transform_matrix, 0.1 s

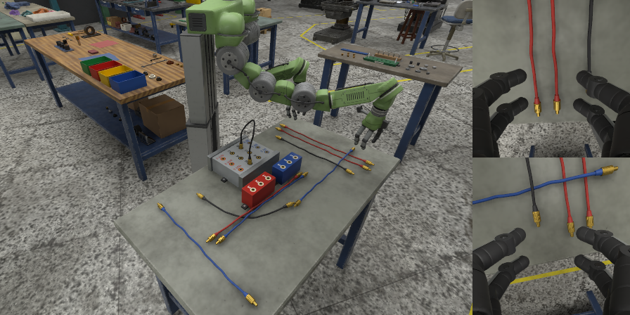R 673 -218 179, -4 12 -99, 70 71 6, 55, tips 18 -35 147, 18 35 146, -18 35 147, -18 -35 147. L 390 62 139, 7 -5 -100, -63 -78 -1, 54, tips 18 35 147, 18 -35 146, -18 -36 146, -18 35 146. Base. Camera 283 -1292 852, -13 79 -60, 99 16 -1
right matrix: -0.709 0.704 -0.043 0.673 0.696 0.708 0.122 -0.218 0.116 0.057 -0.992 0.179; gripper: 0.055; thumb: 0.018 -0.035 0.147; index: 0.018 0.035 0.146; middle: -0.018 0.035 0.147; ring: -0.018 -0.035 0.147
left matrix: 0.774 -0.629 0.068 0.390 -0.628 -0.777 -0.046 0.062 0.081 -0.007 -0.997 0.139; gripper: 0.054; thumb: 0.018 0.035 0.147; index: 0.018 -0.035 0.146; middle: -0.018 -0.036 0.146; ring: -0.018 0.035 0.146
base: 0.000 0.000 0.000

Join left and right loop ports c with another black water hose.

right matrix: -0.709 0.704 -0.039 0.670 0.696 0.707 0.125 -0.220 0.116 0.062 -0.991 0.181; thumb: 0.019 -0.036 0.147; index: 0.018 0.036 0.146
left matrix: 0.774 -0.630 0.071 0.386 -0.628 -0.777 -0.044 0.060 0.083 -0.011 -0.996 0.141; thumb: 0.018 0.036 0.147; middle: -0.018 -0.036 0.147
